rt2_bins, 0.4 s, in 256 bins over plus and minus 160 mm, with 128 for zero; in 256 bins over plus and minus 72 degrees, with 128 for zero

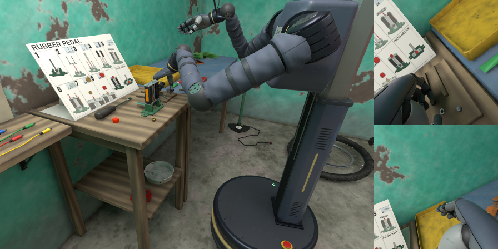R 511 -286 1089, 65 50 -57, 64 -76 7, 96, tips 15 -12 123, 21 106 124, 4 106 125, -13 107 122, -28 104 102. L 565 -76 829, 0 0 -100, -98 21 0, 15, tips 17 -25 106, 17 -68 107, 6 -43 74, -10 -40 66, -22 -39 59. Base. Camera 271 870 1190, 16 -86 -48, -98 -20 3

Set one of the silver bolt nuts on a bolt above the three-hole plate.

0 128 128 128 128 128 128 0 128 128 128 128 128 128 128 128 128 128 128 128 128 128 128 128 129 111 128 128 128 227 128 127 128 128 130 128 128 128 128 128 128 128 128 128 128 128 128 128
